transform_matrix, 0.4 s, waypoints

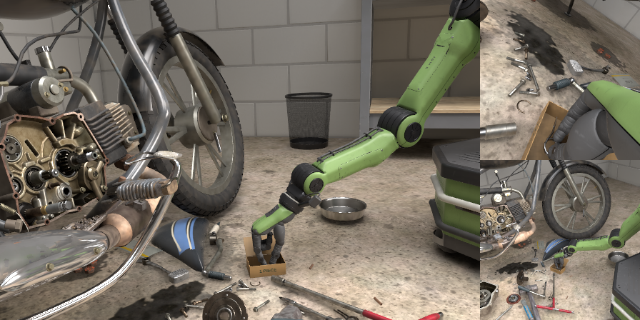R 626 -284 25, 5 8 -100, 91 -41 1, 0, tips 15 40 125, 16 60 126, 6 44 69, -10 40 60. Camera 1140 579 519, -45 -86 -23, -88 47 -4
matrix: 0.409 0.911 0.047 0.626 0.908 -0.411 0.084 -0.284 0.096 0.008 -0.995 0.025; gripper: 0.000; thumb: 0.015 0.040 0.125; index: 0.016 0.060 0.126; middle: 0.006 0.044 0.069; ring: -0.010 0.040 0.060

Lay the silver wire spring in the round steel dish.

matrix: 0.410 0.911 0.046 0.627 0.907 -0.413 0.082 -0.284 0.094 0.008 -0.996 0.028; thumb: 0.015 0.045 0.123; index: 0.016 0.055 0.124; middle: 0.006 0.044 0.066; ring: -0.010 0.042 0.059
